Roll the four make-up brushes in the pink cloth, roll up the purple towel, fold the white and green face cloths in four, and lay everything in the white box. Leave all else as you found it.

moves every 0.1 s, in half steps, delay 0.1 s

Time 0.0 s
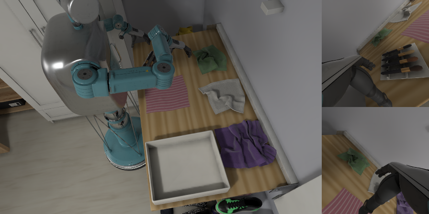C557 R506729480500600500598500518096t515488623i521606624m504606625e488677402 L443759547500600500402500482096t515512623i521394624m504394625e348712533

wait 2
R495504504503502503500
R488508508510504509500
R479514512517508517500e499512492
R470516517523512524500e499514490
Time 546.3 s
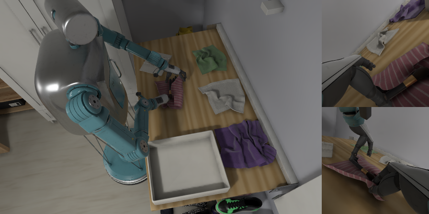C557 R479781440505591541594481530000t514538625i521548625m505550624e453726341 L499776475504600497400504496096t515512623i521396625m504394625e413720518

L500516500
L500516500
L500516500
L500516500501500502500e504498501
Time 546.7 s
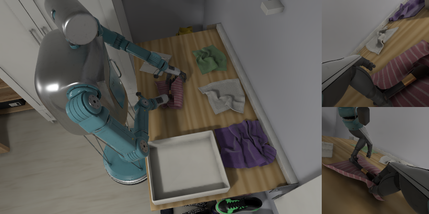C557 R479781440505591541594481530000t514538625i521548625m505550624e453726341 L499779475504600497400504496096t515512623i521396625m504394625e413721517

L500516500
L501514502
L500510500
hold
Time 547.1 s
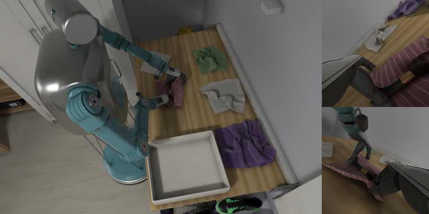C557 R480781440505591541594481530000t514538625i521548625m505550624e453726341 L499782476503600497400503496096t515512623i521396625m504394625e414721516

hold
L500502500
hold
L500500500
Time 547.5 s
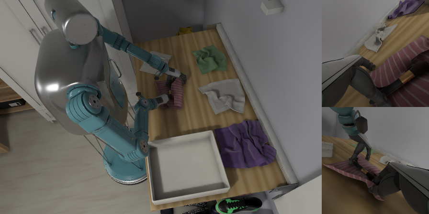C557 R479781440505591541594481530000t514538625i521548625m505550624e453726341 L499782475503600497400503496096t515512623i521396625m504394625e414721516

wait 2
Lt500499500i500499500
Lt500498501i500501500m500502500
L500500500499500498500
Lt500497501i500502501m500503500
hold
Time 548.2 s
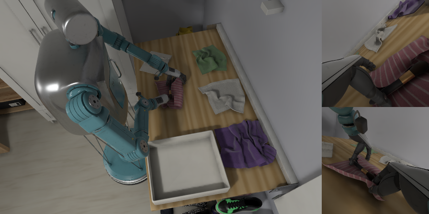C557 R479781440505591541594481530000t514538625i521548625m505550624e453726341 L499782475504600497400504496096t515510624i521397625m504396625e413721516

Lt500497501i500503501m500502500
Lt500495501i500503501m500501500
L502500499499500498500t500493501i500504501m500501500
Lt500499500i500501500
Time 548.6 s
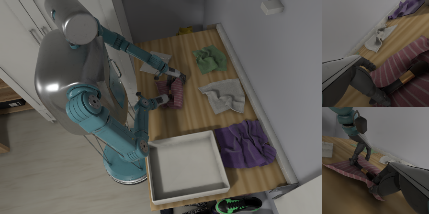C557 R479781440505591541594481530000t514538625i521548625m505550624e453726341 L500782475505600496400504496089t515503625i521401626m504398625e413721516

Lt500498500i500502500m500502500
Lt500501499i500499499m500502500
L500500500499500498500t500499500i500499500m500501500
Lt500495500i500502500m500502500
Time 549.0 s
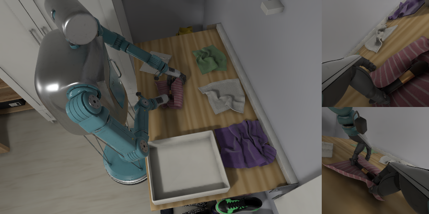C557 R479781440505591541594481530000t514538625i521548625m505550624e453726341 L500782475505600496400505496088t515503625i521401626m504400625e413721516

Lt500498500i500504500m500505500
L500500500501500497500i500503499
Lt500499499i500502499m500505500
Lt500499500i500499500m500501500
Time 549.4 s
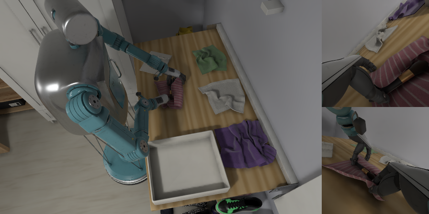C557 R479781440505591541594481530000t514538625i521548625m505550624e453726341 L500782475506600497400506496080t515500624i521405625m504405625e412722516

Lt500494500i500503500m500502500
Lt500492501i500505501m500503500
L500500500499500498500
Lt500494500i500504500m500503500
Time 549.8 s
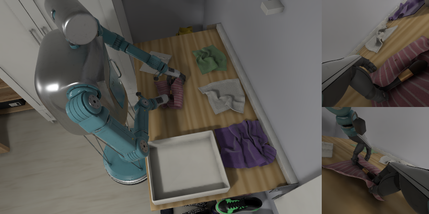C557 R479781440505591541594481530000t514538625i521548625m505550624e453726341 L500782475507600496400507496070t515493625i521409626m504408625e412722516

Lt500498500i500501500
Lt500497500i500502500m500502500
L500500500501500497500t500498500i500502500m500503500
Lt500497500
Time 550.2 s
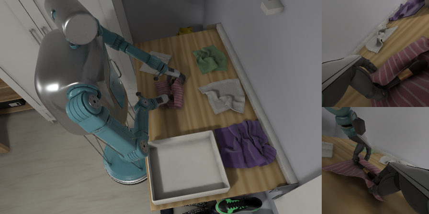C557 R479781440505591541594481530000t514538625i521548625m505550624e453726341 L500782475508600497400508496064t515491625i521412626m504410625e412722516

Lm500502500
Lt500496500i500503500m500503500
hold
Lt500496500i500503500m500503500
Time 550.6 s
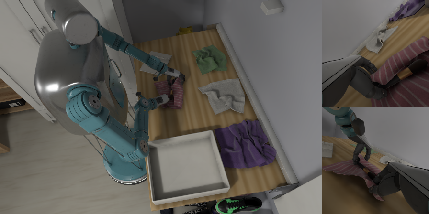C557 R479781440505591541594481530000t514538625i521548625m505550624e453726341 L500782475509600497400508496060t515489625i521414626m504413625e411722516

Li500503500
L500500500t500498500i500502500m500502500
Lt500499500i500501500
hold
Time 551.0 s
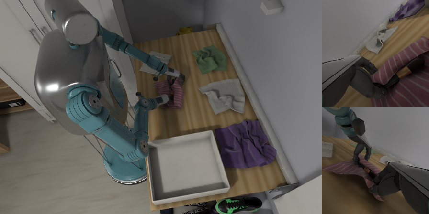C557 R479781440505591541594481530000t514538625i521548625m505550624e453726341 L500782475509600497400508496059t516488625i521415626m504414625e411722516

Lt500500499
hold
Li500500499
Lt499504500i500499500m500499500
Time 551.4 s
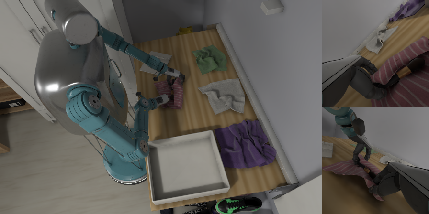C557 R479781440505591541594481530000t514538625i521548625m505550624e453726341 L500782475509600497400508496059t516489624i521415626m504414625e411722516

Lt499505500i500498500
Lt499504500i500499500m500500499
L500500500499500498500t500501500m500501500
Lt500498500
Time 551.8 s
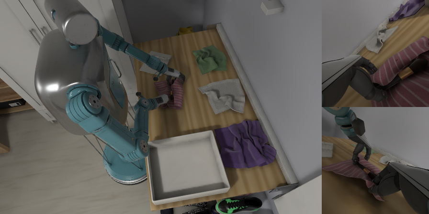C557 R479781440505591541594481530000t514538625i521548625m505550624e453726341 L500782475509600497400509496064t515493624i521414625m504414625e411722516

Lt500493500i500503500m500502500
Lt501490500i500505500m500503500
L503500501t500491500i500505500m500503500
Li500504500m500504500
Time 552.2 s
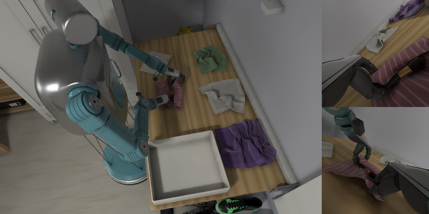C557 R479781440505591541594481530000t514538625i521548625m505550624e453725341 L500782475509599496401509496056t515487624i521417625m504415625e411722516

Lt500493500i500505500m500504500
L502500499499500498500i500504500m500504500
L502500499t500504500i501500500m500501500
Lt500504500i501500500m500501500
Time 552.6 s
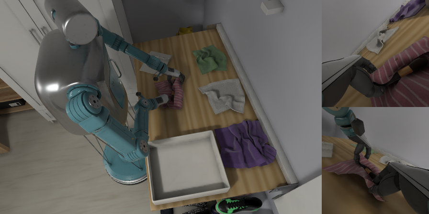C557 R479781440505591541594481530000t514538625i521548625m505550624e453726341 L500782475510599496401510496047t515482624i521421625m504420625e411722516

L503500501502500499500i500499500
Lt499500500i499502500m500502500
Lt500499500
L502500499499500498500i500501500m499500500
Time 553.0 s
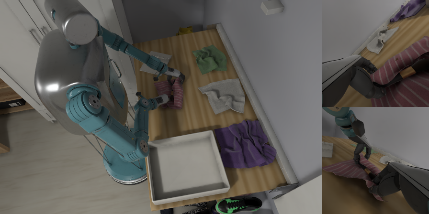C557 R479781440505591541594481530000t514538625i521548625m505550624e453726341 L501782475511599497401510496049t515485624i521421625m504421625e411722516

Lt500494500i500503500m500501500
L503502501t500498500m500502500
Lt500498500i500502500m500501500
L503500501499500498500t500494499i500505499m500503499
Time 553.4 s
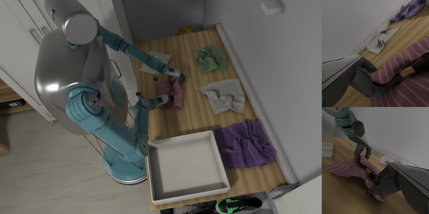C557 R479781440505591541594481530000t514538625i521548625m505550624e453726341 L501782476512599497401511496045t515483625i521423625m504422625e411722516

Lt501492499m500503500
Lt500493499
L503502501t500493499i500504500m500503500
L503502501502500499500t500493499i500505500
